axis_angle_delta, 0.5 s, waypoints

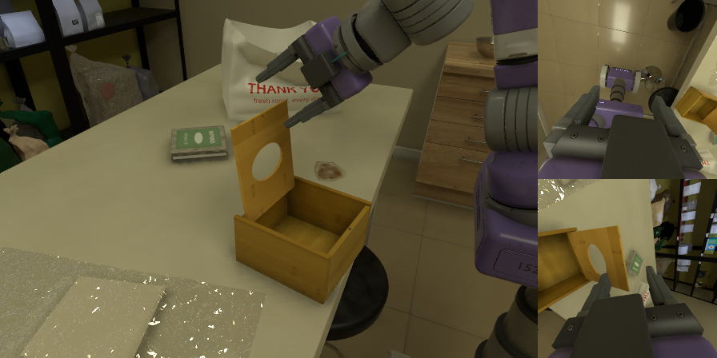R 251 -523 263, -13 -76 -63, -7 -63 78, 64. L 429 -33 334, 0 0 -100, 0 -100 0, 94. Camera 743 -326 456, -78 -34 -53, -40 91 1

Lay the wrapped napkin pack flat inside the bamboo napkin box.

right position: -11.4 1.4 -2.7; rotation: 0.56 0.60 0.57 17.5; gripper: 6.0
left position: -0.1 -0.1 0.0
